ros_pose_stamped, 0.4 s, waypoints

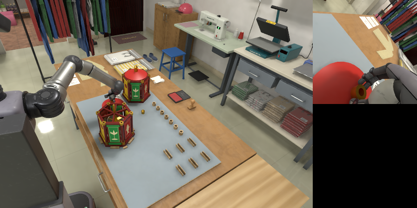R 449 -449 53, 0 0 -100, 97 24 1, 27, tips 13 19 105, 20 58 105, 5 58 105, -8 34 56. Base. Camera -678 -357 931, 73 -27 -63, -31 -95 5
pose: {position: {x: 0.4485, y: -0.4485, z: 0.0533}, orientation: {x: 0.617, y: 0.787, z: 0.003, w: 0.001}}
gripper: {position: 0.0266}
thumb: {thumb_x: 0.0127, thumb_y: 0.0190, thumb_z: 0.1047}
index: {index_x: 0.0199, index_y: 0.0582, index_z: 0.1052}
middle: {middle_x: 0.0053, middle_y: 0.0581, middle_z: 0.1051}
ring: {ring_x: -0.0081, ring_y: 0.0336, ring_z: 0.0559}
base: {forward: 0.0000, left: 0.0000, turn_left: 0.000}

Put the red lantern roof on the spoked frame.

pose: {position: {x: 0.4487, y: -0.4484, z: 0.0527}, orientation: {x: 0.617, y: 0.787, z: 0.003, w: 0.001}}
gripper: {position: 0.0218}
thumb: {thumb_x: 0.0127, thumb_y: 0.0174, thumb_z: 0.1047}
index: {index_x: 0.0199, index_y: 0.0505, index_z: 0.1052}
middle: {middle_x: 0.0053, middle_y: 0.0507, middle_z: 0.1050}
ring: {ring_x: -0.0081, ring_y: 0.0336, ring_z: 0.0560}
base: {forward: -0.0001, left: -0.0001, turn_left: 0.000}
